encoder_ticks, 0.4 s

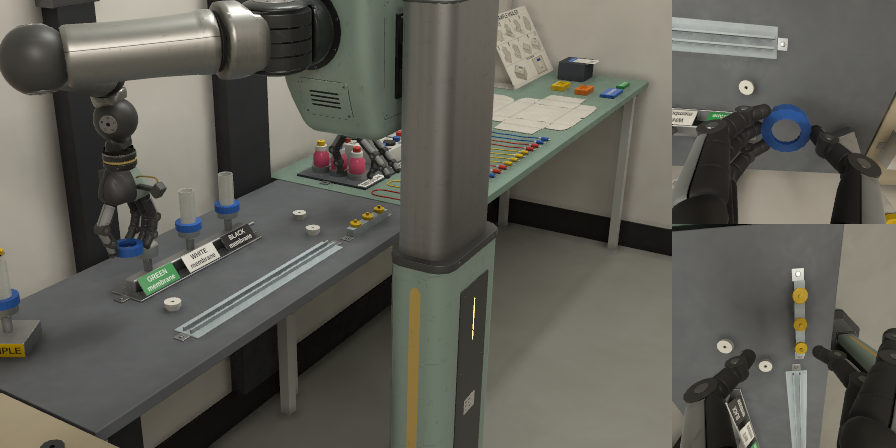R joints 97 82 -125 129 -67 -16 -47, 314 -383 140, -2 0 -100, -100 0 2, 66, tips 0 -43 145, 23 103 129, 0 41 146, -23 102 129. L joints 91 59 -110 125 -74 -11 64, 396 279 175, 0 0 -100, 1 100 0, 51, tips 0 37 144, 23 -24 146, 0 -31 147, -23 -23 146. Torso joints 798. Base. Camera -738 1305 806, 51 -77 -38, -84 -55 -1
3153,2981,621,3515,1283,1869,1516,66,0,-43,145,23,103,129,0,41,146,-23,102,129,3085,2724,801,3474,1202,1927,2778,51,0,37,144,23,-24,146,0,-31,147,-23,-23,146,798,0,0,2048

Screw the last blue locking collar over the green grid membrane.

3164,2980,606,3514,1288,1868,1515,66,0,-42,145,23,103,128,0,41,146,-23,102,129,3183,2541,758,3423,1231,1994,3061,36,0,16,140,23,-14,144,0,-12,143,-23,-14,144,799,0,0,2048
